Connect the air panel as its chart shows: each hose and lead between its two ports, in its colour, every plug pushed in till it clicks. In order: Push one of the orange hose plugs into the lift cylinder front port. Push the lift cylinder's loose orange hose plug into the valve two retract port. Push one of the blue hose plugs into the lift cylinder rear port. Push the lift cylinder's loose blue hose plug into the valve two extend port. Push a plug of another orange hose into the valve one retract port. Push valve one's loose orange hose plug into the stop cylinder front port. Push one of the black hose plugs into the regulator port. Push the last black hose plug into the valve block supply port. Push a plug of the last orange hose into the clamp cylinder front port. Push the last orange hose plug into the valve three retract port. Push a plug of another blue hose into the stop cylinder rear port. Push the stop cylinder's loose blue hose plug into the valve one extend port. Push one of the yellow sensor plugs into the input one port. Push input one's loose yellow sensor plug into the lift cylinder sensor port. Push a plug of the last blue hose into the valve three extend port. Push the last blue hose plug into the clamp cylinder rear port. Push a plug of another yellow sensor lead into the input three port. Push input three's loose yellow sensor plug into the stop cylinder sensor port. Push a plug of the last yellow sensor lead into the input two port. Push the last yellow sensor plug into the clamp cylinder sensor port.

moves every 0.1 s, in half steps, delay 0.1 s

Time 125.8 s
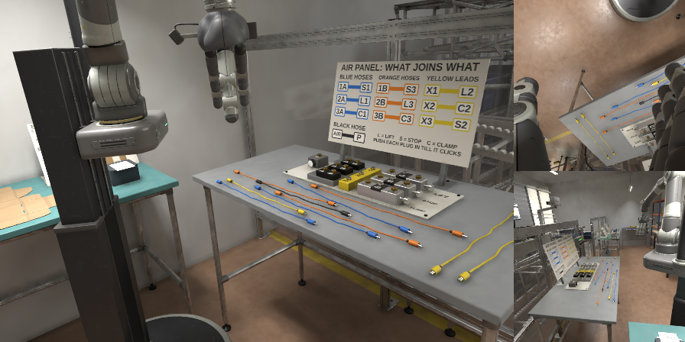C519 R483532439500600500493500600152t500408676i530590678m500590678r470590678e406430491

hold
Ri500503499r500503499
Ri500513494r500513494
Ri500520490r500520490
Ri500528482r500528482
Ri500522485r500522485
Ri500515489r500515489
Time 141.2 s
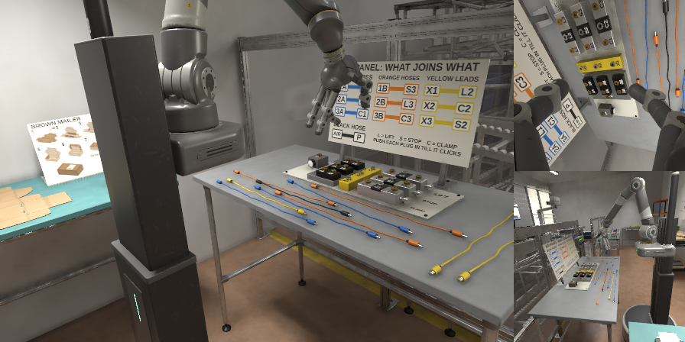C519 R564558528529592527410536475078t500448676i530625657m500549678r470625657e471429493

R480518513481486512500e496516555
R483514510482488509500e493516555
R485512506480490507500e489516553
R486508505479490506500e485518551
R486506505481490504500e481518549
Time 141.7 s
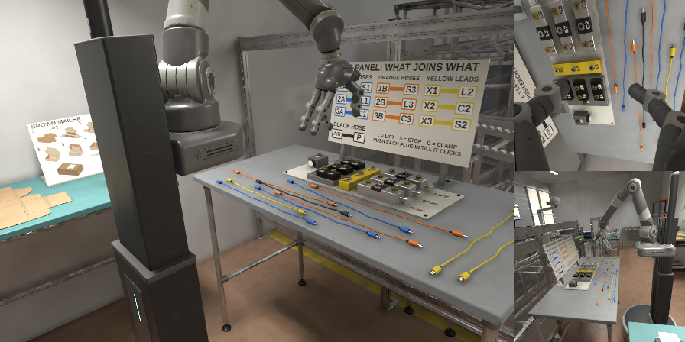C519 R559563530519597512412522459078t500448676i530625657m500549678r470625657e470433508

R488500504481490502500e479518546
R488498501480492503500e478518541
R491494502481494502500e479518538
R494492502483494500500e476518538
R493490500483494500500
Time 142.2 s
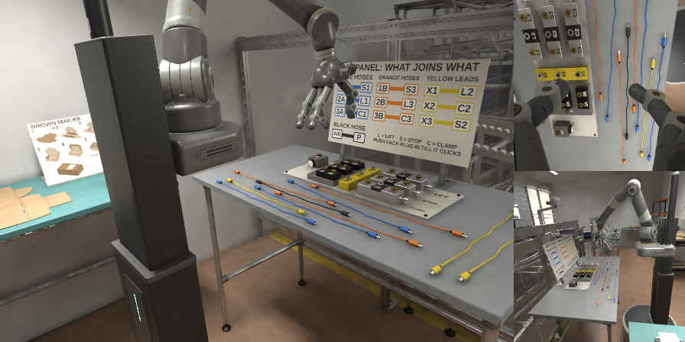C519 R556562530516599496415512449078t500448676i530625657m500549678r470625657e464438520

R494488502482494499500
R494488502483494498500
R496488501486494498500e476518528
R497486502486496498500e475518526
R497486502488498497500e478516521
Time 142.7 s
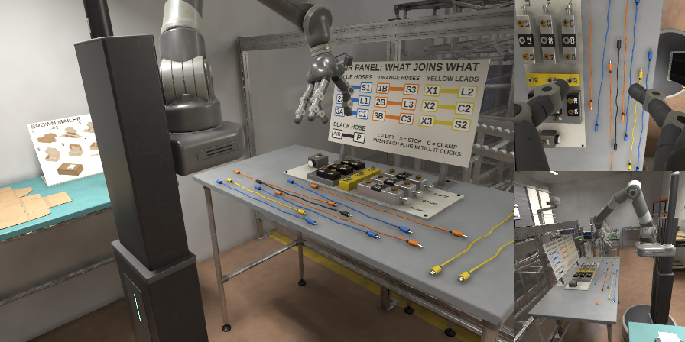C519 R555559530518597483418505443078t500448676i530625657m500549678r470625657e458443527

R497486502489498498500e480512517
R497486500489496498500e482512516
R497488502490498497500
R497490502493498498500
R498492501493498498500
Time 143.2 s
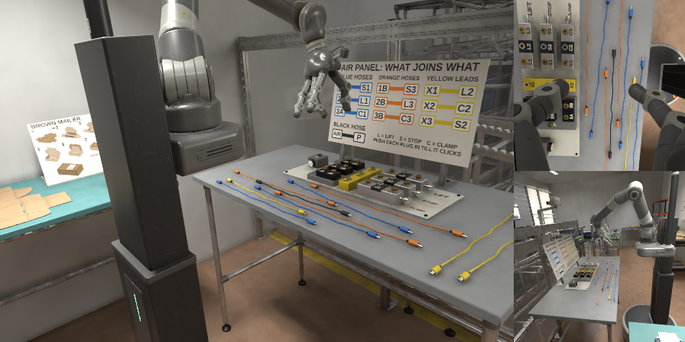C519 R554555531521594473420501441078t500448676i530625657m500549678r470625657e452446532

R500492500
R498494501496500498500
R498496501
R500498500
hold
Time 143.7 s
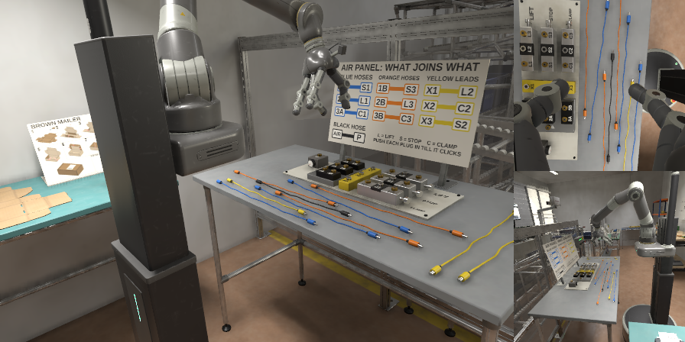C519 R553553531523593470420500440078t500448676i530625657m500549678r470625657e450447534

hold
hold
hold
R500506500
R500520500e500520503
R500534500e498538501
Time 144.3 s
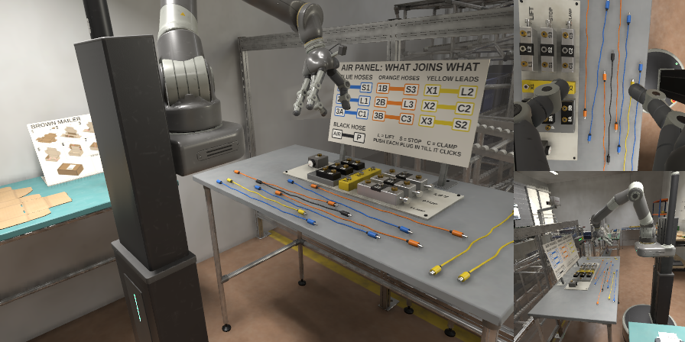C519 R553554531523593470420500440078t500448676i530625657m500549678r470625657e450448534

R500546500e500546503
R500550500e502544503
R500548500e502542503
R500540500e500540500
R500538500e499540498
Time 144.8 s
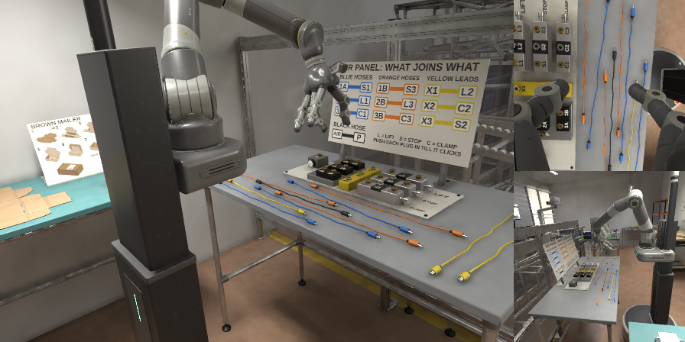C519 R553567531523593470420500440078t500448676i530625657m500549678r470625657e450459535

R499540498e500542500
R500538500e500540500
R500534500e500538497
R500526500e498536494
R502512499e498520494
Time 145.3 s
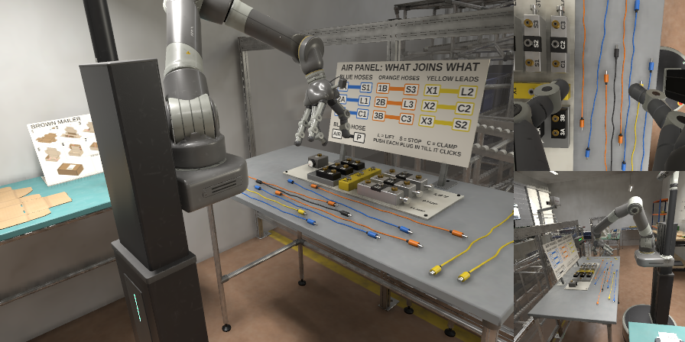C519 R553577531523593470420500440078t500448676i530625657m500549678r470625657e450470535

hold
R500500500
hold
hold
R494508509502506503500
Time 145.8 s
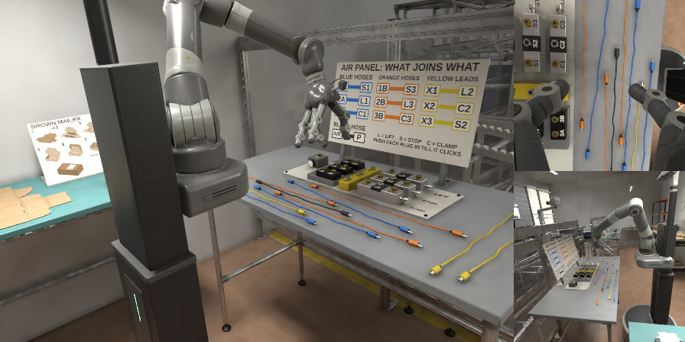C519 R553578531523593470420500440078t500448676i530625657m500549678r470625657e450473534

R491516522505516506500
R485528541511528512500
R476538558516540515500
R470546567522550516500
R468550574526554515500
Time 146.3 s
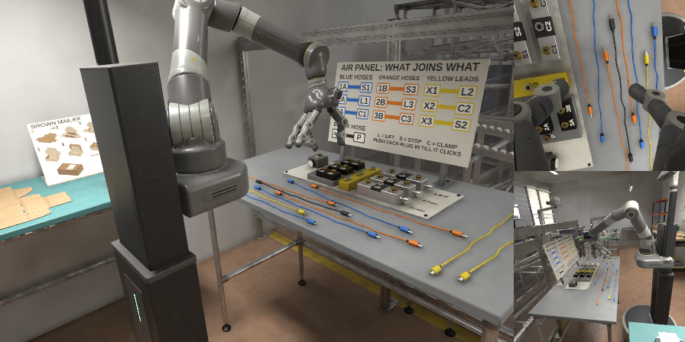C519 R549585542507597476407497462078t500448676i530625657m500549678r470625657e455476538

R468552574528556514500
R466552575531556512500
R463550575533556508500
R464550572531556504500
R468552564528550501500
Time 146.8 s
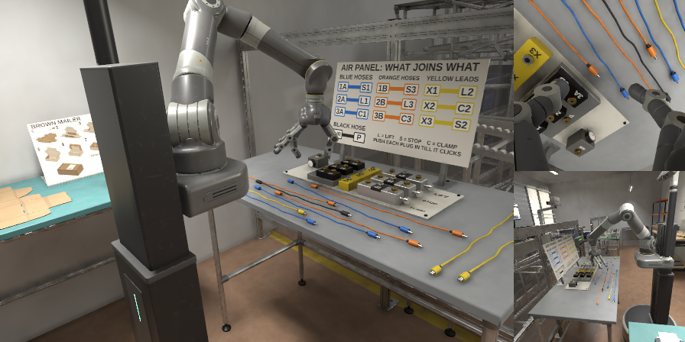C519 R539600563492600503401491514078t500448676i530625657m500549678r470625657e462479541

R472552556524540499500
R480540537516526498500
R489526518509514498500
R496514508
hold
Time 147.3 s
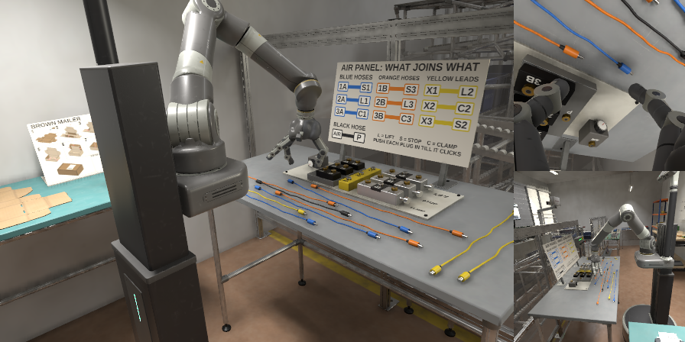C519 R534610574495598520409488539078t500448676i530625657m500549678r470625657e461481543

R500500500
hold
R500500500500502500500
R504506505500510500500
R507512510500522500500
